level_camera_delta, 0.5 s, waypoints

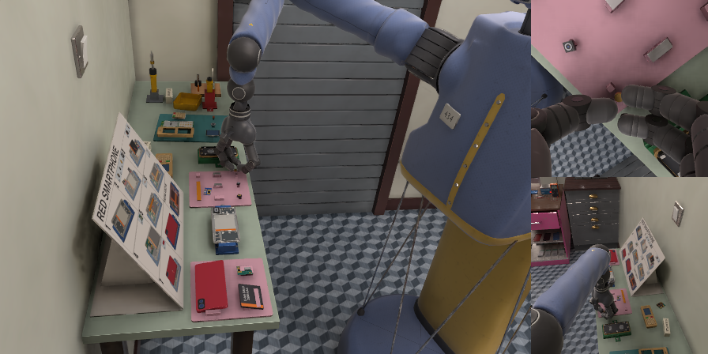R -35 780 1179, -1 100 0, -82 -1 58, 1, tips 0 -14 159, 15 11 161, -15 9 159. Camera 800, 4 56 83, 100 -7 0

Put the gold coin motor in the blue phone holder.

R504500485500500500499t500501499i500498499m500500500
